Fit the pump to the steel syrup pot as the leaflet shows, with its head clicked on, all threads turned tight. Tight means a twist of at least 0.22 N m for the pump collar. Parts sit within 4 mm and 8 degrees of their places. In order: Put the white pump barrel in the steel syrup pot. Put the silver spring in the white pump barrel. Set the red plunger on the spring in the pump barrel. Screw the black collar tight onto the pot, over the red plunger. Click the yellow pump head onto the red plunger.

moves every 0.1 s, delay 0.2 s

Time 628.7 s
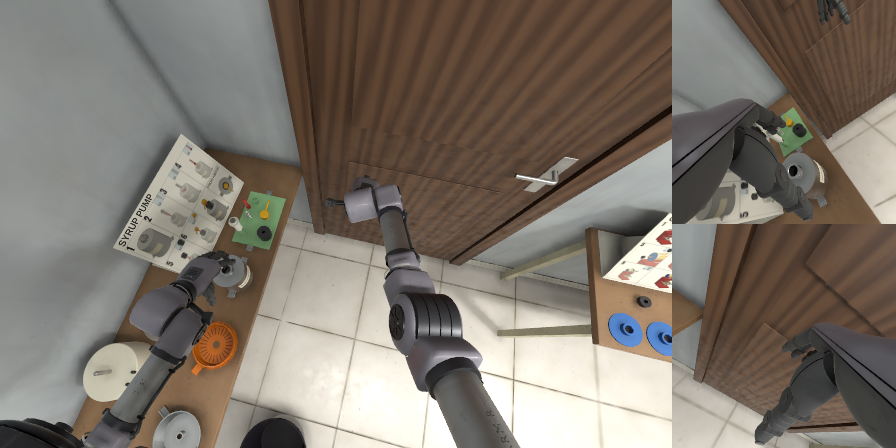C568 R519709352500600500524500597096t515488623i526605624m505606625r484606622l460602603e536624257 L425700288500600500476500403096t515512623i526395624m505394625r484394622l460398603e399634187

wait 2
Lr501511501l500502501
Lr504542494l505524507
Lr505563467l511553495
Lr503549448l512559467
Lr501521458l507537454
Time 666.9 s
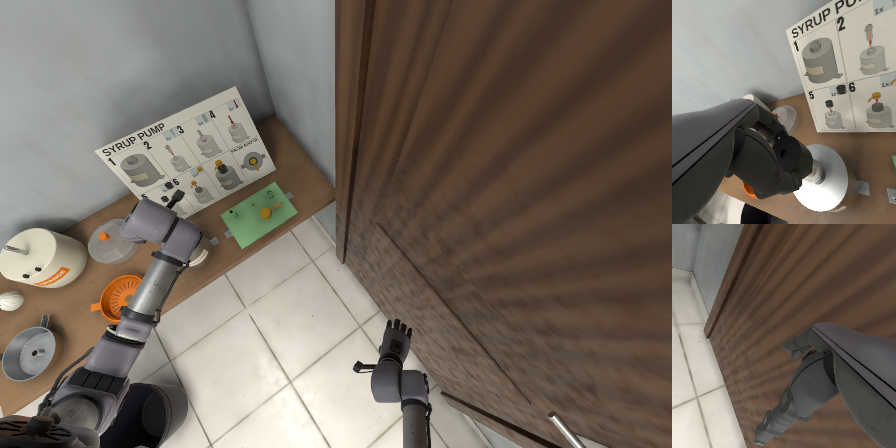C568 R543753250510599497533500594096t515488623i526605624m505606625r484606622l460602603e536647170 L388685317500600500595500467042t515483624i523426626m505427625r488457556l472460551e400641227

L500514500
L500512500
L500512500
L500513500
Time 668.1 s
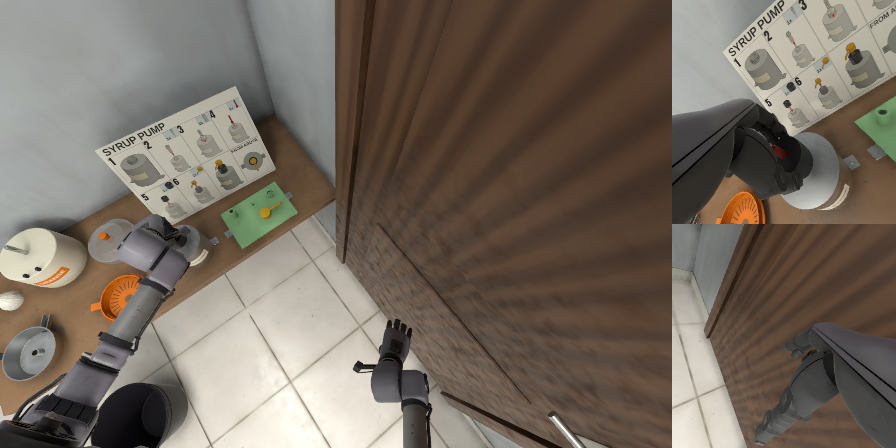C568 R543753250509600497533500594096t515488623i526605624m505606625r484606622l460602603e536647170 L388697317500600500553500415042t516483624i523426626m505428625r488457556l472460551e392637217

L501501500500547499500
L501501500500543499500
L501501499500540500500
L501501499500535500500
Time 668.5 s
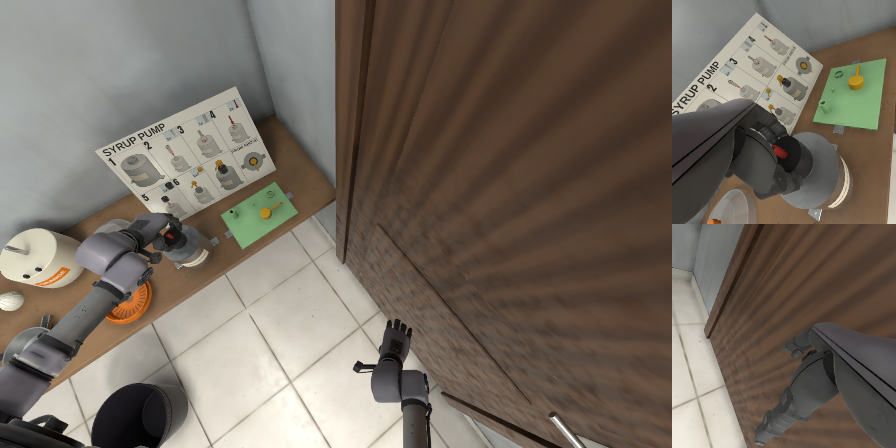C568 R543753250509600497533500594096t515488623i526605624m505606625r484606622l460602603e536647170 L388697317500600500484500401042t515483624i523426626m505427625r488457556l472460551e375621217

L501501499499521500500t501471492
L501501499499508499500
hold
hold
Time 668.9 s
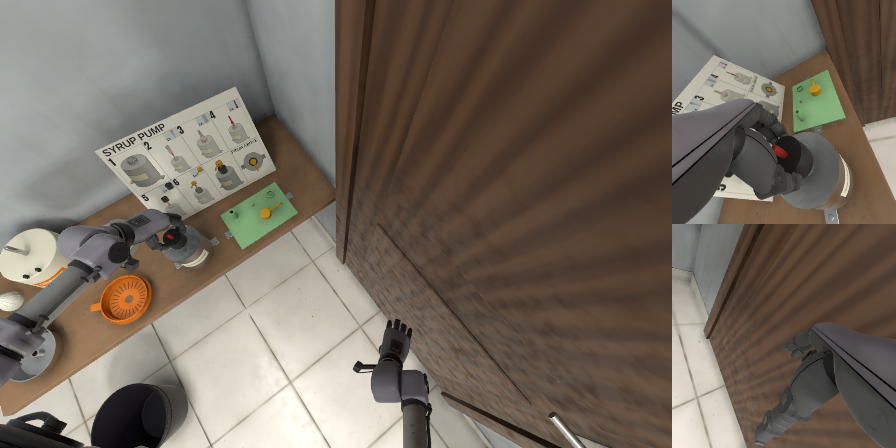C568 R543753250510600497533500594096t515488623i526605624m505606625r484606622l460602603e536647170 L388697317500600500447500415042t515483624i523426626m505427625r488457556l472460551e369613225

L501500499499504500500t502479496i499511498m500510497
L501500499499507500500t500494499i500503499m500503499
L500500499500507500500t500501500i500499500m500501500
L500500500500505500500m500499500
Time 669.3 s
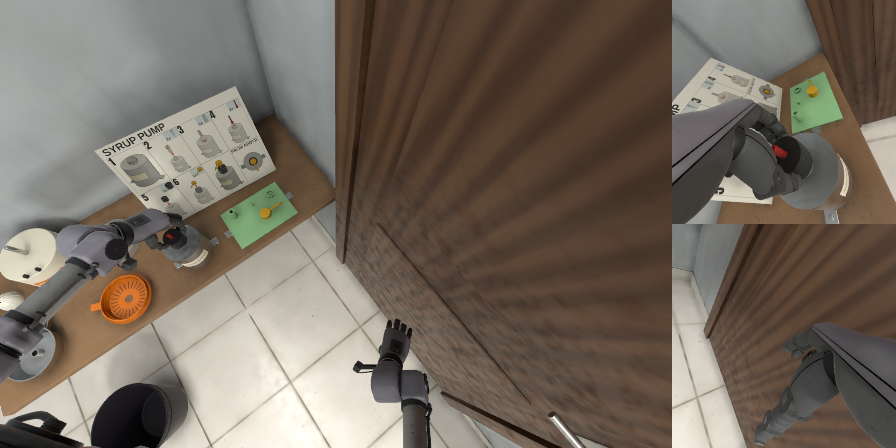C568 R543753250510599497533500594096t515488623i526605624m505606625r484606622l460602603e536647170 L388697317500600500444500417042t514483624i523425626m505427626r488457556l472460551e368613225

L500499505i500499500
L500497512t500501500
L500496519t500502500i500497500m500497500
L502496523t500503500i501494500m500493500r500501503l500501503
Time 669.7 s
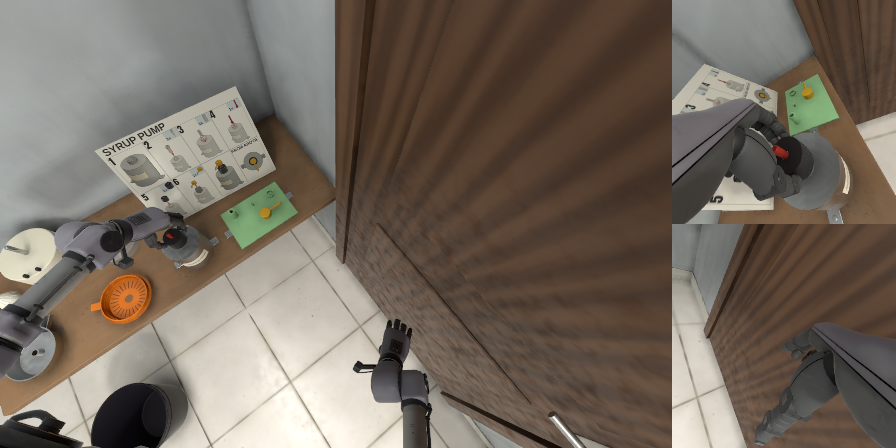C568 R543753250510599497533500594096t515488623i526605624m505606625r484606622l460602603e536647170 L388697318500600500439500421047t514487624i523424626m505425626r488457556l472460551e369613228

L507497524t501503500i501492500m500490500r500501505l500501504
L513498523t502500500i501493500m500491500r500501505l500501504
L519499516r500501506l500501505
L524499509t506493501r500501505
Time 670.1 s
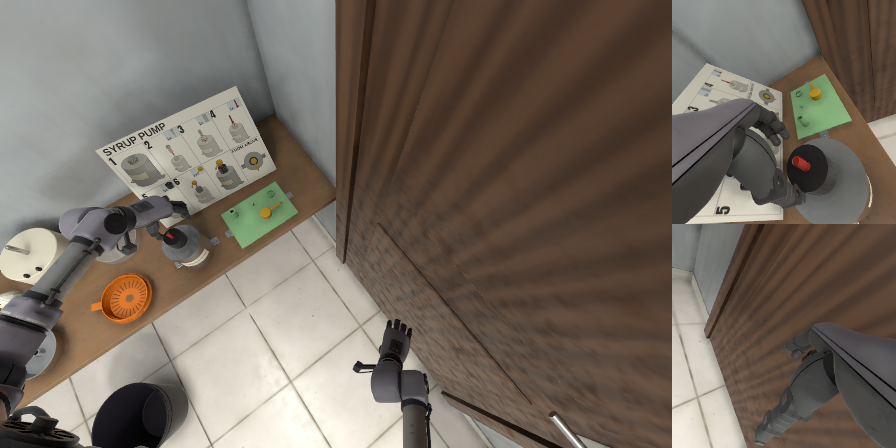C568 R543753250510599497533500594096t515488623i526605624m505606625r484606622l460602603e536647170 L389696327500600500439500421067t512499624i524417626m505417626r488458560l473461554e374618233

L526501497t510493501r500501504l500501503
L524502486t512494501
L516503476t515499501
L504504472t512508501l500500501
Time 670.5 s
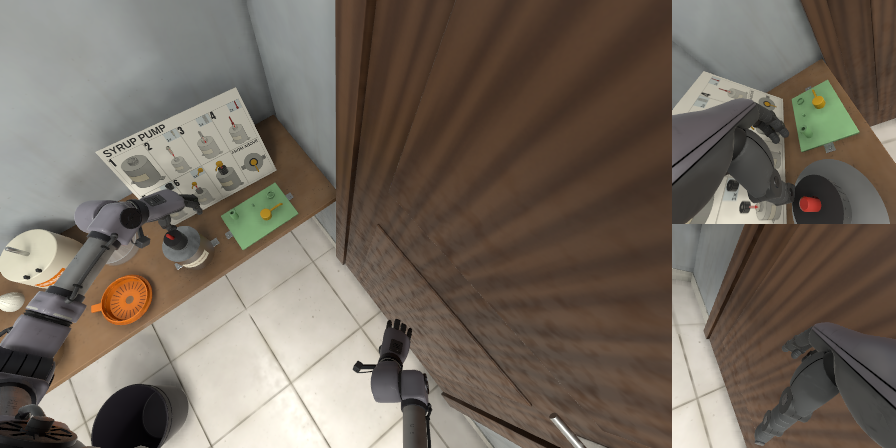C568 R543753251510600497533499594096t515488623i526605624m505606625r484606622l460602603e536647170 L396696330500600501438501422058t507487624i524414626m505413626r489460565l473462559e379624234

L491504476t506511501
L483502483t500513500
L478501492t498511500
L477500501t497509499
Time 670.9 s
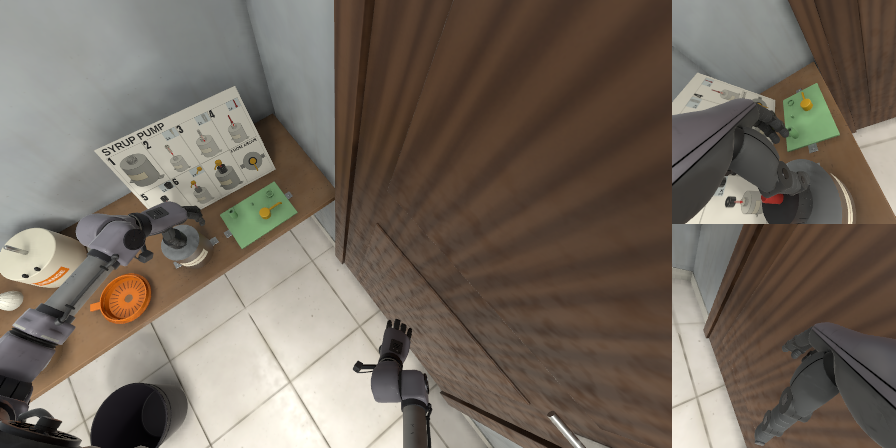C568 R543753250510599497533500594096t515488623i526605624m505606625r484606622l460602603e536647170 L398697321500600500439500421060t524488625i524414626m505413626r489460566l473462560e375621228

L480500511t496505500
L486500518t495502500
L495501522t493498500
L504500522t492494500
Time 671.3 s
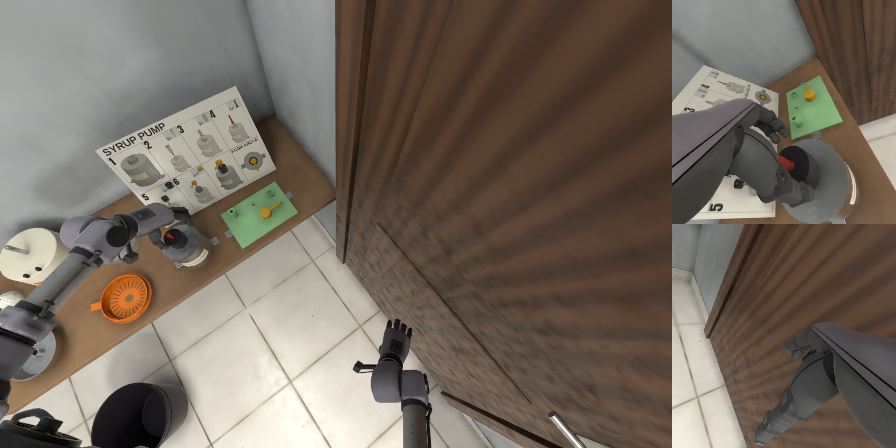C568 R543753250510600497533500594096t515488623i526605624m505606625r484606622l460602603e536647170 L389697322500600500439500420072t522501624i524414626m505413626r489460566l473462560e371616229

L515500519t494491500
L522500512t499490500
L525501501t504490501
L524502490t507492501
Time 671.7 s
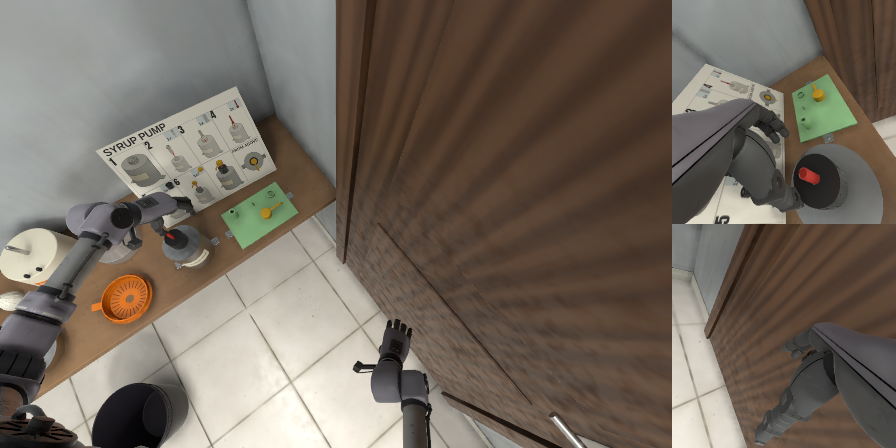C568 R543753250509600497533500594096t515488623i526605624m505606625r484606622l460602603e536647170 L391697330500600500439500421071t507499623i524414626m505413626r489460566l473462560e377622235

L519502481t512496502
L510504474499498500500t512504501
L496504474499497500500t509510501
L485504478499494500500t505514500
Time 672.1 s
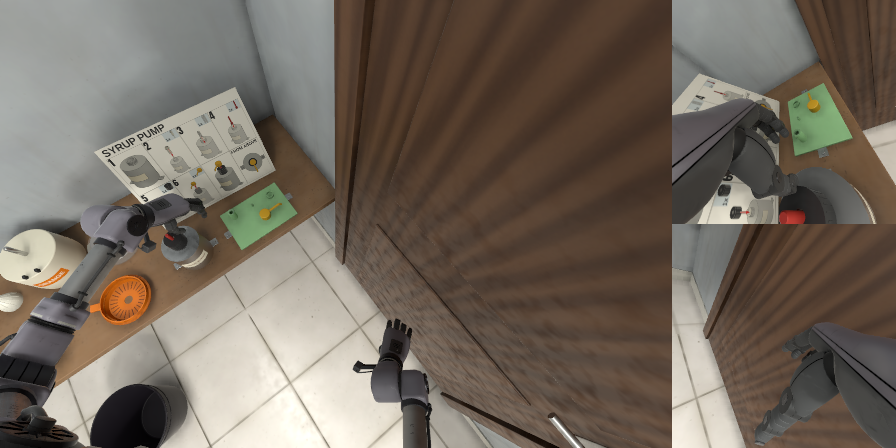C568 R543753251510599497533499594096t515488623i526605624m505606625r484606622l460602603e535647170 L400697327500600500439501421053t513482624i524414626m505413626r489460566l473462560e379625232

L475503487500488500500t500516500
L471502498500484500500t496515500
L472500510500482501500t495510500
L477500518501481501500t494504500
